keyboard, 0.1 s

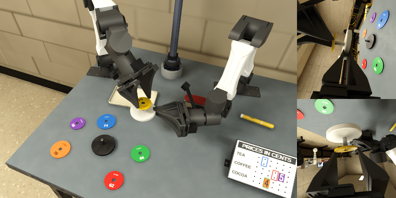R -23 520 489, 55 68 -49, 64 3 77, 53. L 23 568 489, -99 -1 -10, -1 100 0, 12. Camera 711, 0 72 69, 100 1 0

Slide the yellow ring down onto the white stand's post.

R> f2 x3 L> x10
